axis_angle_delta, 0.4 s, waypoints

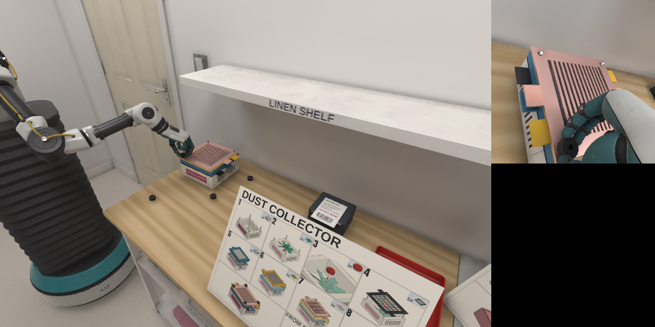R 477 -537 114, 0 0 -100, 88 -48 0, 17, tips 14 32 123, 24 64 125, 7 64 125, -10 40 60, -21 40 54. Base. Camera 80 -1375 647, 56 62 -55, 74 -67 -1

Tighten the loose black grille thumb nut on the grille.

position: 0.1 0.1 0.1; rotation: -0.01 0.00 -1.00 54.3; gripper: 0.2; thumb: 0.3 2.1 -0.8; index: -0.2 -1.1 -0.3; middle: -0.1 -1.2 -0.6; ring: 0.0 0.2 -0.3; little: 0.0 0.2 -0.3
base: 0.0 0.0 0.0
